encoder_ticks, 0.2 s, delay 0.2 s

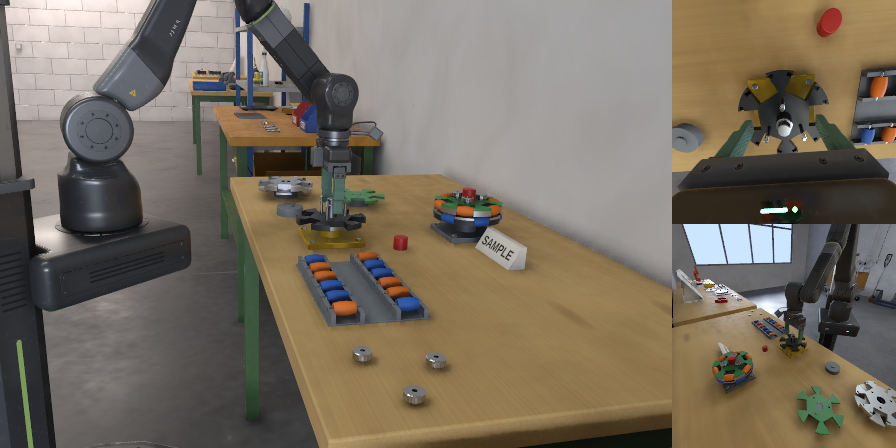R joints 28 39 97 0 43 12, 422 -269 83, 0 0 -100, -64 -77 0, 90. Torso joints 480. Base. Camera -584 -1010 388, 78 56 -27, 59 -80 3
2368,2497,3156,2045,2537,2181,90,480,0,0,2048

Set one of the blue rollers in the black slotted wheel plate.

2437,2418,3178,2046,2595,2112,50,480,0,0,2048
